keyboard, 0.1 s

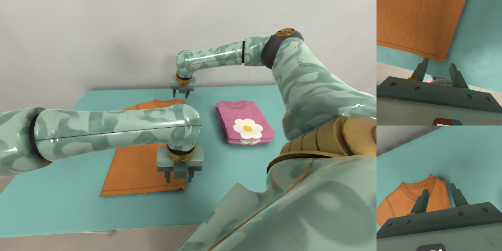R -41 390 555, -16 93 33, 99 16 5, 52. L -28 390 131, -8 98 -18, 99 9 5, 52. Base. Head -41 49. Camera 451, 0 75 66, 100 0 0

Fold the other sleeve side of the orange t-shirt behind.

R> a4 r8 l1 L> a4 r8 l1
